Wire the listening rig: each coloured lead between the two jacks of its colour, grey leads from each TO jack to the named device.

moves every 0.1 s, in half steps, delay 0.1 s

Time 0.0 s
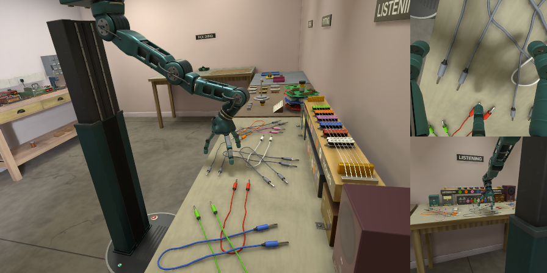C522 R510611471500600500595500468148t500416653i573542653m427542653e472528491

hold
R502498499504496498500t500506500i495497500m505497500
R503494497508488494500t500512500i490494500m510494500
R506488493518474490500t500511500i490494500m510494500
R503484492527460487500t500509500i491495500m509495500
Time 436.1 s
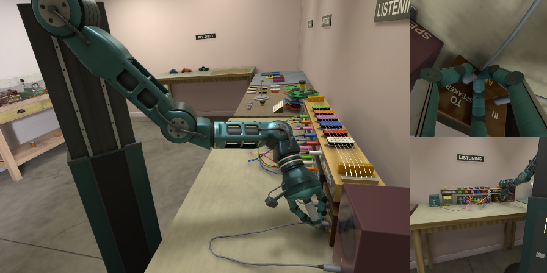C522 R561616370535592484513512598007t500481652i507504651m493504650e480548395

Ri475484479
Rt500523487i475483479
R516498495t500517491i480487485m516491489
R509498498t500506498i493495496m506497497
R500500500500500500500t500499500i501500500m499500500
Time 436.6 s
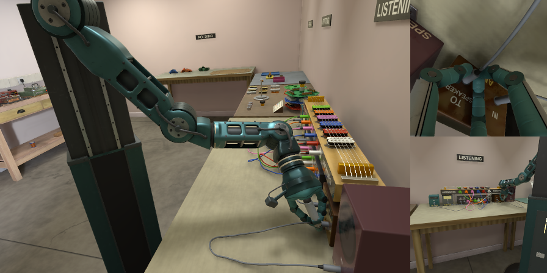C522 R561616370535592484513512598008t500481652i507504651m493504650e480549395

R498498501t500499500
R494492502t500499500i501501500m499501500
R479472506t500498499i502501499m499501499
R462450513t500496500i505503500m495503500
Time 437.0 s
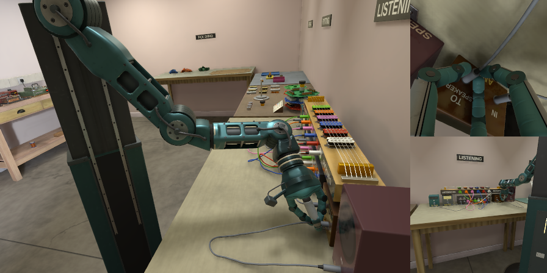C522 R559613371535592484513512598013t500478652i509505652m491505650e476551395

R446430522501494502500i510506500m492505501
R441416532501488504500t500499501i509505501m492505502
R440402547502474509500t500501501
R443394563504462512500t500503500m497502501
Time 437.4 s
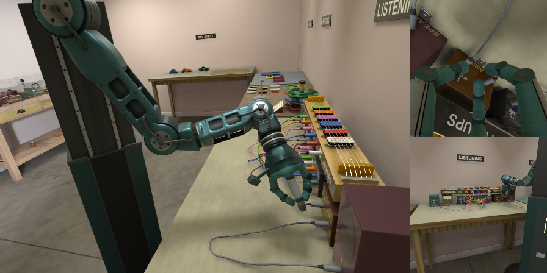C522 R548597377534593488504511599027t500476653i518511652m483510652e464558397

R448390577506454513500
R456394586506454513500
R474412605506460511500
R492434621506470508500
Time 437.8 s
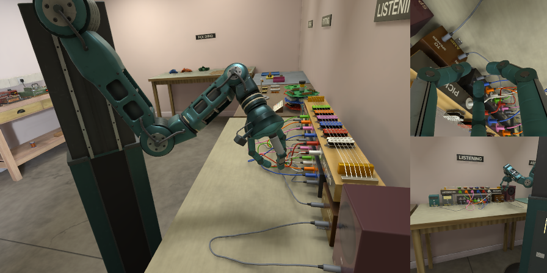C522 R539576395529596501474507596028t500478652i519511652m481511652e463558401

R513460635504480505500
R528480641502490503500
R537494644
R538498635
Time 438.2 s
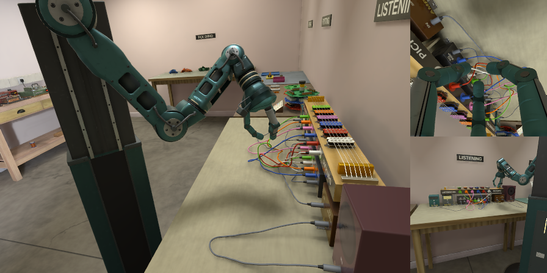C522 R543570424526596505465505593028t500478652i519511652m481511652e472551414

R531500603
R521498568
R510500533
hold
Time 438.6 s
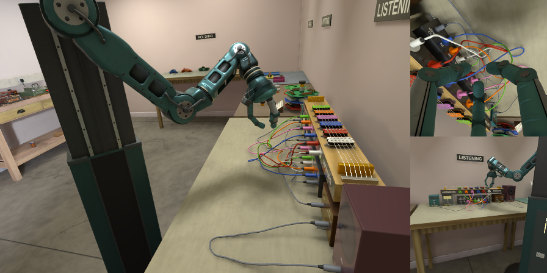C522 R548570440526597505465505594028t500478652i519511652m481511652e476545423

R499500498
hold
R500500503
R496500518
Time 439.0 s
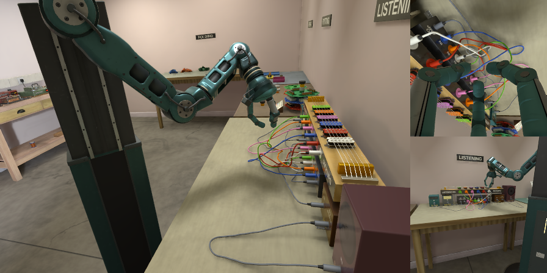C522 R548570440526596505465504594028t500478652i519511652m481511652e476545423

R491498537500498500500
R484496564498494501500
R482494583497494500500
R481496576497494500500
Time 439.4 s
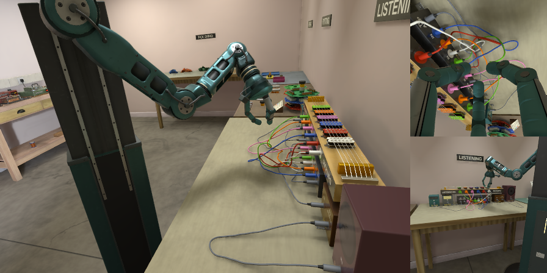C522 R545570452525597505462505592028t500478652i519511652m481511652e476542429

R487498554498496501500
R493500526
R499498508
hold
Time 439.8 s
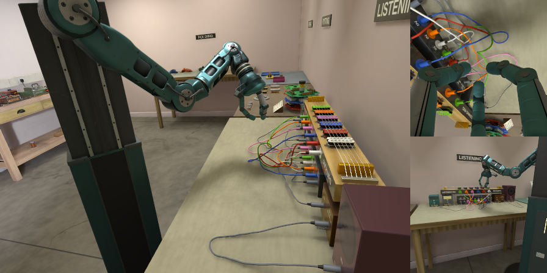C522 R543570459525597504460506592028t500478652i519511652m481511652e475540433

hold
hold
hold
hold
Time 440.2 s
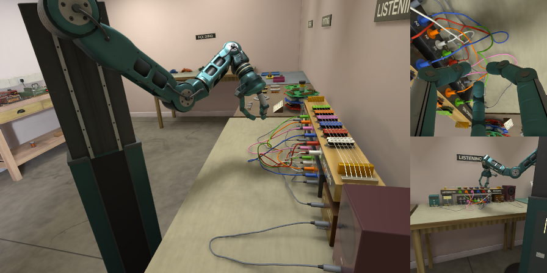C522 R544569459525597505460506592028t500478652i519511652m481511652e475540433

hold
hold
hold
hold
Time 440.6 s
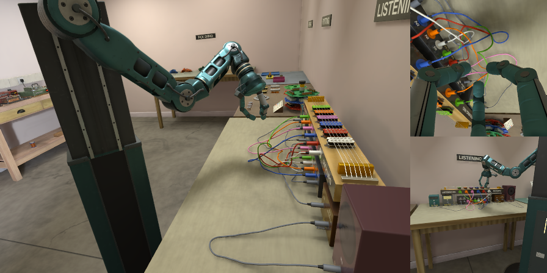C522 R544569459525597505460506592028t500478652i519511652m481511652e475540433

hold
hold
hold
hold
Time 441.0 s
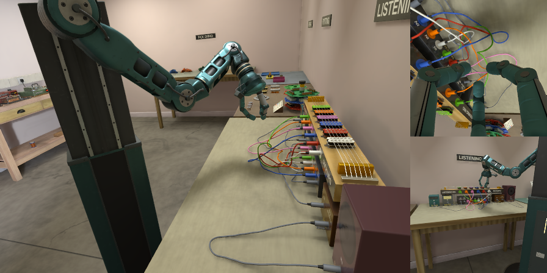C522 R544569459525597505460506592028t500478652i519511652m481511652e475540433

done
